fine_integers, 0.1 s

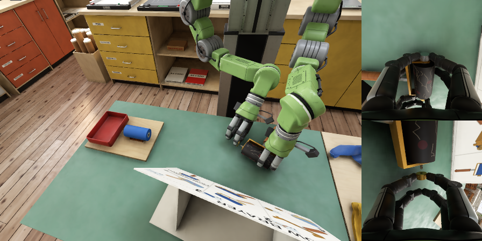R 442 -57 29, 57 -34 -75, 64 -38 66, 15, tips 18 -16 147, 18 16 146, -18 6 143, -18 -6 143. L 514 69 32, 0 0 -100, 85 -53 0, 15, tips 19 21 145, 18 -9 146, -18 -39 146, -18 35 146. Base. Camera 884 -123 603, -65 -20 -73, -21 97 -8
44181,-5738,2880,21510,12204,4577,1515,1812,-1550,14685,1842,1564,14644,-1842,625,14298,-1842,-625,14298,51421,6853,3227,27441,15262,26,1468,1899,2118,14547,1842,-950,14631,-1842,-3941,14620,-1842,3492,14566,0,0,0

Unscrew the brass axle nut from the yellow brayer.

43876,-6545,2680,23142,13165,3415,41,1813,-426,14265,1842,162,14142,-1842,224,14200,-1842,-225,14200,51426,6855,3160,27469,15265,-10,8,1913,-179,13546,1742,2350,12532,-1942,49,13321,-1942,-218,13266,2,-1,0
